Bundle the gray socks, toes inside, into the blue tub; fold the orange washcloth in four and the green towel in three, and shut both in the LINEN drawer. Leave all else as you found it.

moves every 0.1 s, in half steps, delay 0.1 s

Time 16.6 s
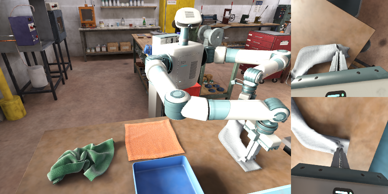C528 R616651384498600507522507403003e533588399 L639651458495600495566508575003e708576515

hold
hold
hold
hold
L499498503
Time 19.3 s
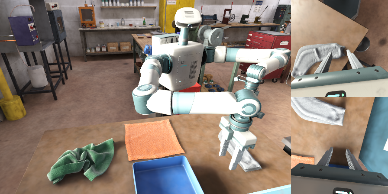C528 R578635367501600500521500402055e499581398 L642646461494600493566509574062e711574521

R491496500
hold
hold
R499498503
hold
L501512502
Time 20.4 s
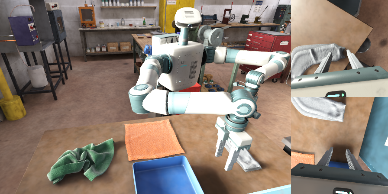C528 R577635366500600500521500402055e499581398 L643656461494600493565509575062e711580521

L496508497
L488504490
L483504484498500501489e489500479
L477504476
L477504476498500501479
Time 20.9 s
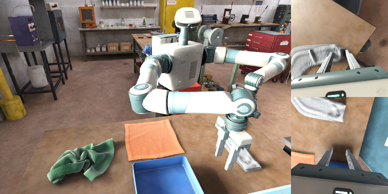C528 R577635367500600500521500402055e499581398 L642657459495600494565508575052e710581519

L476506474
L479504481498500501497
hold
hold
L498504501498500501490
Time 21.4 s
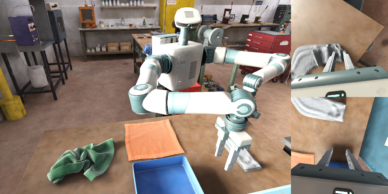C528 R577635367500600500521500402055e499581398 L638657455494600493565509575029e707580513

L499504503498500501490
L500506504500500500490
L500506504502500499490
L503506505502500499495
L503506505502500499495
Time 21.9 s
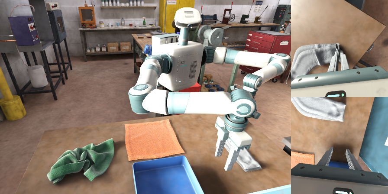C528 R577635366500600500521500402055e499581398 L638657455494599492565510575005e707580514

hold
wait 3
L496476497507496496500
L492446488513492494500
L483422475517490489500
L477418467517488489500
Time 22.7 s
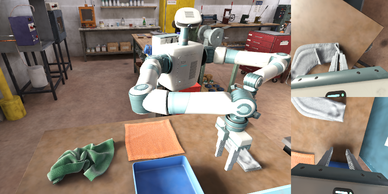C528 R577635367500600500521500402055e499581398 L638654454495600495564507577005e706578511

L471426461517488489500
L468438454517488489500e430450423
L465450448517488489500
L462464443516486487500
L462480443514486488500
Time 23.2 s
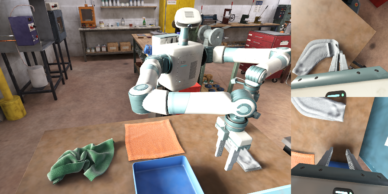C528 R577635366500600500521500402055e499581398 L632639444503600508557491582005e692566495

L462494443514488488500
L465510444515488490500
L467524447517488489500
L469536453515488490500
L473546460514488488500
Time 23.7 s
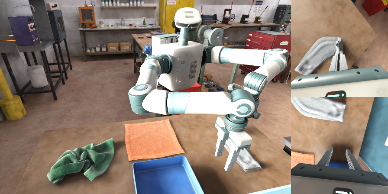C528 R577635366500600500521500402055e499581398 L623638431510597522547476585005e674566480

L479556468514488488500e422540452
L483556475514488488500e425540457
L491540487510492493500
L496520496
hold
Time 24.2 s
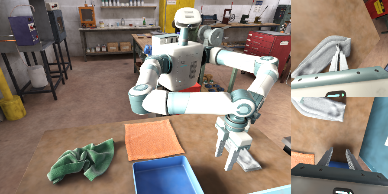C528 R577635366500600500521500402055e499581398 L619649424515593534537463585005e658574470

hold
hold
hold
L495496489
L488496477500500500510
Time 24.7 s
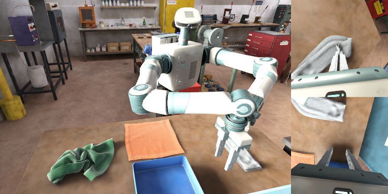C528 R577635366500600500521500402055e499581398 L619650424515593534537463585005e658574469

L485496465500500500505
L485492465497500499515
L488468472487500504500
L494442487474498511518
L504428509466494513500e581446542
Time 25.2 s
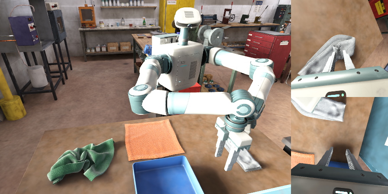C528 R577635366500600501521500402055e499581398 L615647416514594531537466586039e654572468

R510498506 L512434532468488512500e594446553
R542506517501500502500 L522452563477478507500e598458561
R581514527503498501500 L531466589487470504500e599468567
R610522536505498502500 L540478605492464502500e597474572
R622522542507498501503 L544482614494462501500
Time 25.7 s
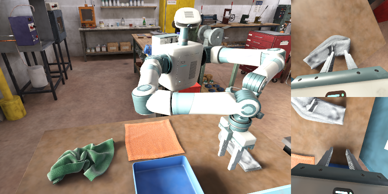C528 R583636368500600501521501402055e504581397 L618637425506599514529485595040e672563479

R623524544508498503500 L543484617494460501500
R620522543507498501504 L542484620494460501500
R620522543507498501500 L542484620494460501500
R614520539507498501500 L543482617494460501500e574480595
R580514529 L543482617496460500500e569480597
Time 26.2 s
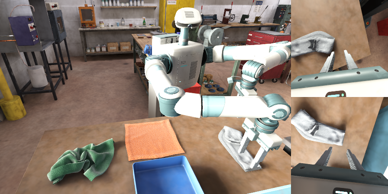C528 R609642376498600508522508403062e530584398 L628633449502600508500492600040e692558497

R539506516 L543484617496460500500e565482602
L543484617496460500500e560486606
R499498503 L540484616496460500500
L542482615493460499500
L541484609495462498500
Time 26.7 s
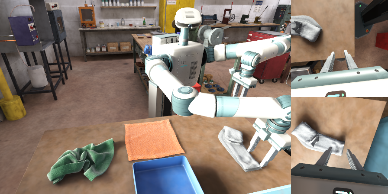C528 R620644380497599510523510403062e540584400 L637630474500600503471498596040e706554520

L530490577497474499500
L513494540
hold
hold
L498500501
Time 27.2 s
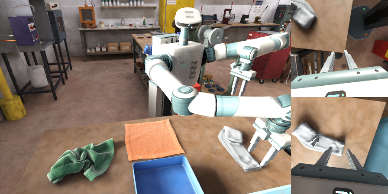C528 R620644380498600510523510403062e540585400 L643628488500600500455500589040e713553536

hold
hold
hold
R496498502 L498498501
hold
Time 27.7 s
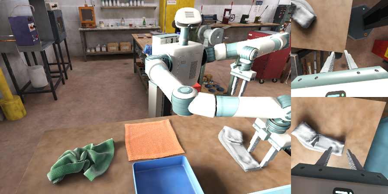C528 R620644380498600510523510403062e540585400 L643628488500600500455500589040e713553536

hold
hold
R491530509500506500500
R487560513500512500500
R486576512
R490564507
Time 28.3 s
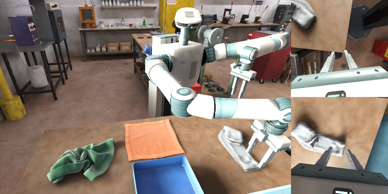C528 R619648381498600510520510403062e538587400 L643628489500600500455500589040e713553536

R496540504
hold
R497504513
R495500521500502500490
R492500529
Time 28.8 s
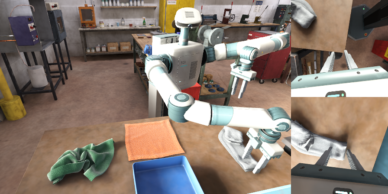C528 R618657382498600510518510402062e537592400 L643628488500600500455500589040e713553536

R493502530500500500477
R494502532
R493500530
hold
R496500511
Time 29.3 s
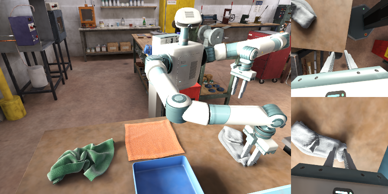C528 R617657388498600509518509402031e534593399 L643628488500600500455500589040e713553536

hold
R499500503500500500490
R499500503500500500490
R498500501500500500490
R498502501500500500490
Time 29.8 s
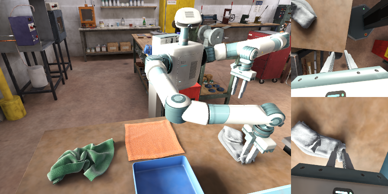C528 R616657390498600510518510402016e534593399 L643628488500600500455500589040e713553536

R497502499499500498494
R497502499499500498494
hold
R498502501
hold
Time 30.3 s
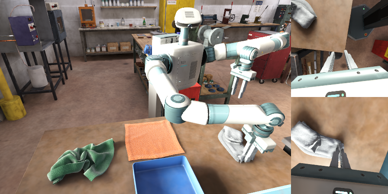C528 R616657390499600510518510402007e533593399 L643628488500600500455500589040e713553536

hold
R498468510492508502500
R501432520486516503500e504456498
R502408535481522503500e505438497
R503404546481524503500
R502416557481524503500
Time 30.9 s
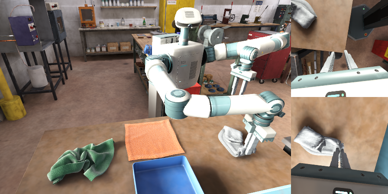C528 R617647393498600502508502400007e533587399 L643628488500600500455500589040e713553536

R505426563481524503500
R506444569481522503500
R506458573481522503500e532450511
R505474576481524503500e538444514
R505490576479524504500
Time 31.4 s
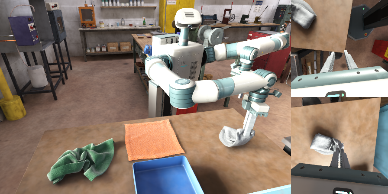C528 R618633407496599487491487401007e537576400 L643628488500600500455500589040e712553536

R504508574481524503500e552468519
R506524571481524503500e556464523
R505538563481524503500
R503548555481524503500
R500558545480522501500
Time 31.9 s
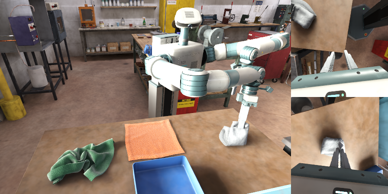C528 R620637422490596474474472408007e548566404 L643628489500600500455500589040e713553536

R500562536480522501500
R497546521
R498522510494508501500
hold
hold
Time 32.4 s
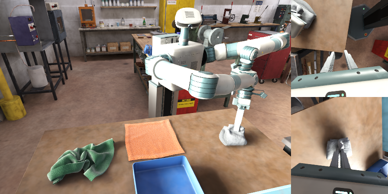C528 R620647428485593465464462415007e558570408 L644628488500600500455500589040e713553536

hold
hold
hold
hold
R497500499
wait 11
R504496516
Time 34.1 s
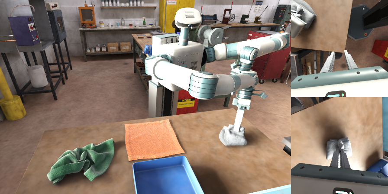C528 R620647428485593465464462415007e558571408 L643628488500600500455500589040e713553536

R510494529500500500503e522482513
R514492542e535480521
R513490540502502499520e530480519
R505480531507502496500e507492505
R495470516516504492540e474492488
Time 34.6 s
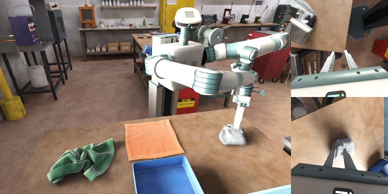C528 R623646434485593466464463415030e563568410 L644628489500600500455500589040e713553536

R488460508521506489540e453496477
R487460504521506489517
R488470504516504492500
hold
hold
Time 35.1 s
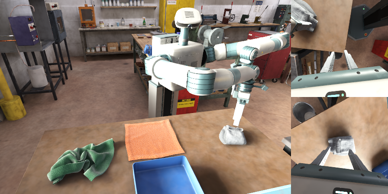C528 R621639436491597479459477412077e555566407 L643628488500600500455500589040e713553536

hold
hold
hold
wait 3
R503524505500494500500
R507550510502488499503
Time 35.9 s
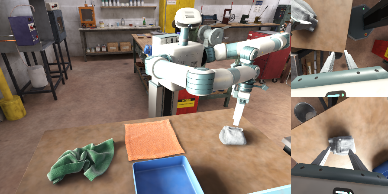C528 R621639436491597479459478412077e554566407 L643628488500600500455500589040e713553536

R508568512502486499500
R507566510502488499507
R504558507502492499500
R500546504
R496530502
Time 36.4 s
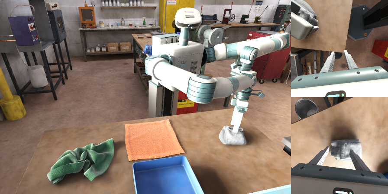C528 R623653438493598480467479408087e557576406 L643628488500600500455500589040e713553536

R495514498
R492506488
R489504479500500500486
R487508469
R487510464500500500468
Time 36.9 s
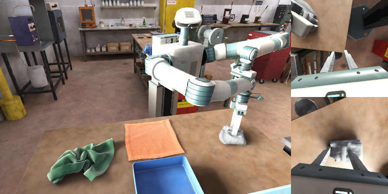C528 R622656436493598481467479408073e555577406 L643628489500600500455500589040e713553536

R484510463
R487508469
R488506477
R491506487500500500460
R495506494500500500460
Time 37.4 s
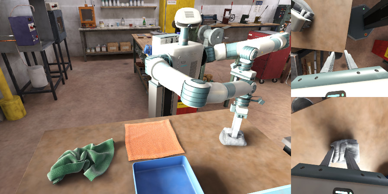C528 R620656429493598480467479408030e550578404 L643628489500600500455500589040e713553536

R497510504500500500484
hold
hold
R497510504
hold
hold
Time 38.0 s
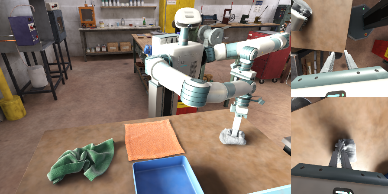C528 R620656429493597479467478408012e550577404 L643628489500600500455500589040e713553536

R495472494
R492436484
R489404474504498498500
R488394472502492499500e467434496
R487394473504482498500
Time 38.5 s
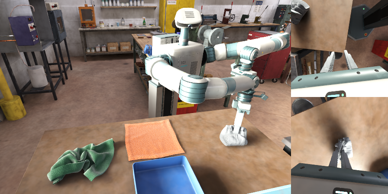C528 R619643425494598481468480407011e546570403 L644628488500600500455500589040e713553536

R487400475504470500500
R488406477506464499500
R488410477506462499500
R488410477506462499500
R489414479506462499500
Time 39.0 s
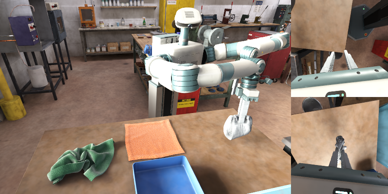C528 R617625420498599484489483402011e539561402 L643628488500600500455500589040e713553536

R493440486504474500500
R495468494502486499500
hold
hold
hold
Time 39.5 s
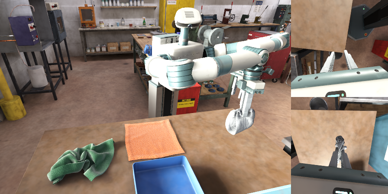C528 R616615417501599486503486401011e534557402 L643628488500600500455500589040e713553536

hold
hold
hold
hold
hold
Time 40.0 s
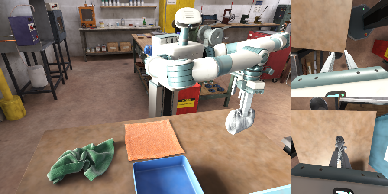C528 R616615417501599486503486401011e534557402 L643628488500600500455500589040e713553536

hold
hold
hold
hold
hold
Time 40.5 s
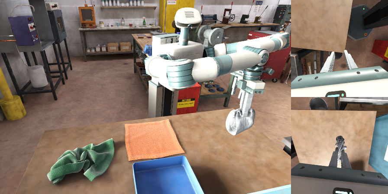C528 R616615417501599486503486401011e534557402 L643628488500600500455500589040e713553536

hold
hold
R498498501
hold
hold
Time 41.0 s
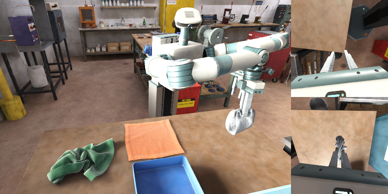C528 R616615417501599486503486401011e534557402 L643628488500600500455500589040e713553536

hold
hold
hold
hold
hold
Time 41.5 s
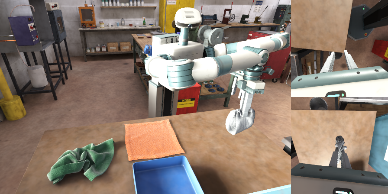C528 R616615417501599486503486401011e534557402 L643628488500600500455500589040e713553536

hold
hold
hold
hold
hold
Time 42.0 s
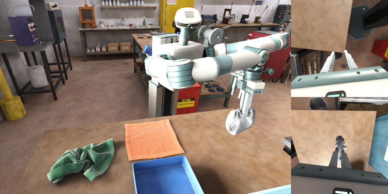C528 R616615417501599486503486401011e534557402 L643628488500600500455500589040e713553536

hold
hold
hold
hold
hold
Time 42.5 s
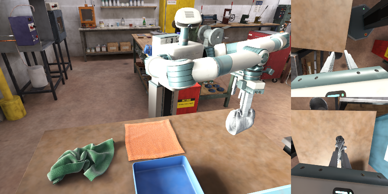C528 R616615417501599486503486401011e534557402 L643628488500600500455500589040e713553536

hold
hold
B499498499
B498497498
B498496497
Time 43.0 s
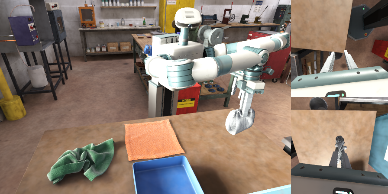C528 R615615417501599486503486401011e533557402 L643628488500600500455500589040e712553536

B497495495
B496493495
B496492494
B496492494
B496491493
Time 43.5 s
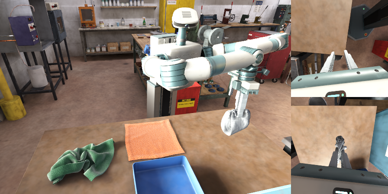C528 R608615416500599486501486401011e526557403 L637628486500600500457500590040e707553532

B495491493
B495491493
B495491493
B495491493
B496492494
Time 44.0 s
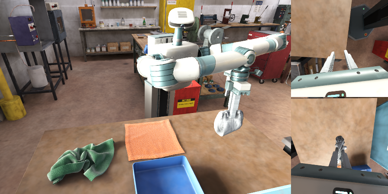C528 R599615414500599486498486401011e518557403 L630628484500600500459500591040e702553529

B496493495
B497494495
B497495496
B498496497
B498497498
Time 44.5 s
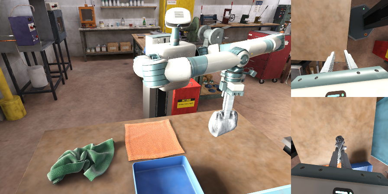C528 R593615413500599486497486401011e510557404 L625628482500600500461500592040e697553525

hold
B500499499
B500499499
B499497498
B497496497
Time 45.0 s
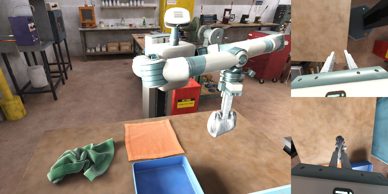C528 R592615413500599486496486401011e509557404 L624628482500600500461500592040e697553524

B497494496
B496493495
B496492494
B496492493
B496492493
